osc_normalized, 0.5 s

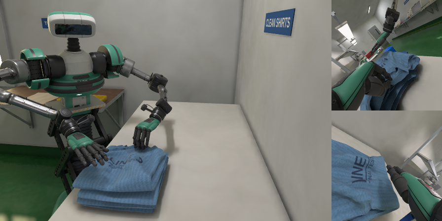R 574 -186 93, 35 2 -94, 93 7 35, 30, tips 56 104 74, 27 143 97, 4 153 102, -17 145 98, -39 121 88. L 527 55 78, 9 -37 -93, -24 90 -38, 0, tips 17 -47 122, 25 -56 126, 3 -53 124, -13 -49 122, -28 -51 109. Base. Camera 1367 -512 589, -72 62 -32, 65 76 0

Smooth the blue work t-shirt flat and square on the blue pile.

[0.308, 0.089, 0.134, -0.011, 0.008, 0.207, 0.38, 0.000, 0.000, 0.000, 0.000, 0.000, 0.000, -0.001, 0.000, 0.006, 0.000, 0.000, 0.000, 0.000, 0.000, 0.000, 0.000, 0.000, 0.000, 0.000, 0.000, 0.000, 1.00, 0.000, 0.000, 0.000, 0.000, 0.000, 0.000, 0.000, 0.000, 0.000, 0.000, 0.000, 0.000, 0.000, 0.000, 0.000, 0.000, 0.000, 0.000]
